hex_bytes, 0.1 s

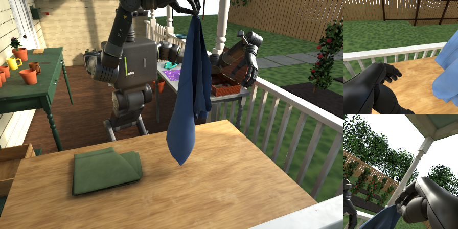R 78 75 863, 75 64 14, 65 -76 1, 0, tips 13 46 121, 21 55 125, 3 56 125, -12 50 122, -28 52 110. L 310 374 988, -59 79 -19, -36 -5 93, 81, tips 15 1 125, 21 -96 126, 4 -95 125, -12 -96 121, -28 -97 106. Base. Camera 756, 0 50 87, 100 0 0

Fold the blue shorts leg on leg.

8188158047E98507B5FFF8008008008008008008008008008008008008008008007F47F47F27F584F8143087FC8697FA8007B47FE8007E4800800800800800800800800800800
